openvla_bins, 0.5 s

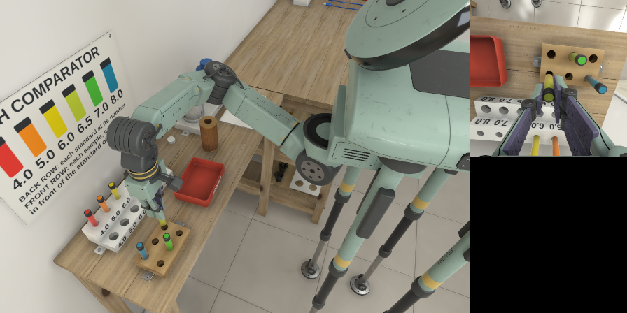R -192 129 775, 2 68 73, -31 70 -65, 14. Base. Camera 767, -1 -68 -73

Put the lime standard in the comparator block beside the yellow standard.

77 73 144 128 128 128 0 128 128 128
